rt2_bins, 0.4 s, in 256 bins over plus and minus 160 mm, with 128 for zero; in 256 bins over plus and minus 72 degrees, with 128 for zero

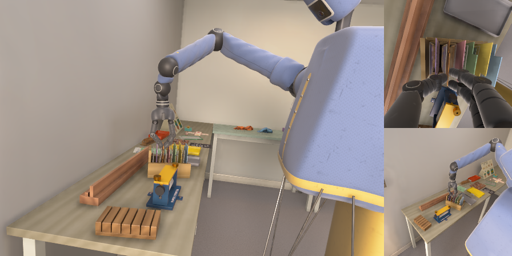R 691 -113 163, -7 -4 -100, -89 -45 8, 0, tips 0 -12 177, 15 10 179, -15 11 178. Camera 299 844 428, 25 -95 -17, -96 -27 9

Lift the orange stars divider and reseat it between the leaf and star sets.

0 128 128 130 128 128 128 255 128 135 124 128 123 124 128 123 125
